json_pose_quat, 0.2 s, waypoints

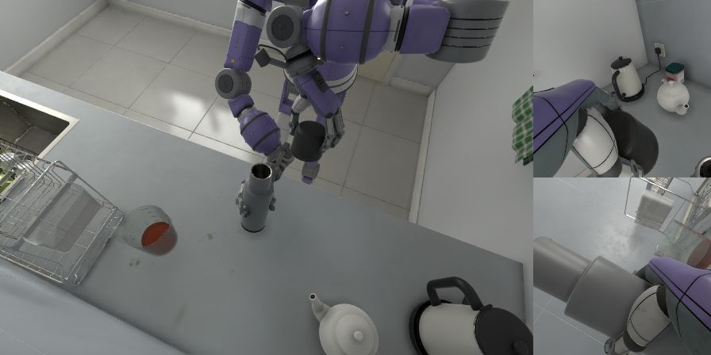R 562 19 169, 82 52 23, 52 -85 9, 50, tips 13 12 126, 21 80 124, 4 75 125, -13 80 122. L 440 88 359, 29 2 -96, -22 -97 -9, 65, tips 15 -7 124, 23 -86 125, 5 -88 125, -11 -82 121. Camera 814 129 835, -45 -16 -88, -38 92 2
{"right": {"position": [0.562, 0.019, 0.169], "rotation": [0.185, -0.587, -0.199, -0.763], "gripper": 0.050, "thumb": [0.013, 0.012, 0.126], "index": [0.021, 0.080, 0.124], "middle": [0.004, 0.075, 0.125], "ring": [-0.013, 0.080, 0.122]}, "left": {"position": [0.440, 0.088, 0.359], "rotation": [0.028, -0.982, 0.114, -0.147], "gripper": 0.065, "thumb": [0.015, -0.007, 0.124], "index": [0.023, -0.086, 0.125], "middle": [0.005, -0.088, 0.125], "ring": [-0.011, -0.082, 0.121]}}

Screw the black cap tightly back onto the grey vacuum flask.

{"right": {"position": [0.540, 0.065, 0.170], "rotation": [0.198, -0.561, -0.222, -0.773], "gripper": 0.035, "thumb": [0.017, 0.059, 0.116], "index": [0.021, 0.046, 0.116], "middle": [0.004, 0.055, 0.118], "ring": [-0.012, 0.067, 0.120]}, "left": {"position": [0.439, 0.088, 0.359], "gripper": 0.049, "thumb": [0.022, -0.069, 0.101], "index": [0.020, -0.048, 0.116], "middle": [0.005, -0.067, 0.120], "ring": [-0.010, -0.073, 0.120]}}
